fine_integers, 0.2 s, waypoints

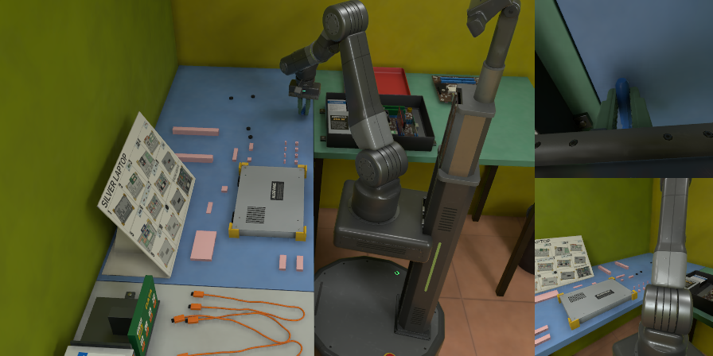R 368 -393 24, 0 -4 -100, 100 -1 0, 14. Base. Camera 95 1314 1151, 18 -74 -65, -97 -24 0
36841,-39281,2361,22095,21914,-476,1450,0,0,0

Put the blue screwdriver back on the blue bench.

36833,-39136,1381,22339,22159,-5,2450,-19,13,0
